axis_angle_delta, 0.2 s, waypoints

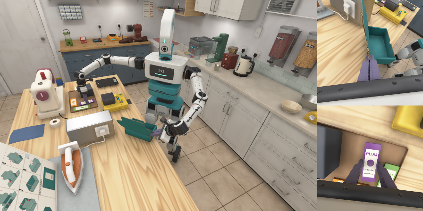R 396 -596 16, 0 0 -100, 57 82 0, 47. L 585 131 110, -21 -71 -68, -95 -3 32, 2. Base. Camera 1253 421 874, -75 -29 -59, -39 92 4

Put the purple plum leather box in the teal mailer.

right position: 0.0 0.0 0.3; rotation: -0.75 0.61 -0.25 0.1; gripper: 3.7
left position: 0.0 0.0 0.0; rotation: 0.92 0.38 0.09 0.1; gripper: 0.0
base: 0.0 0.0 0.0
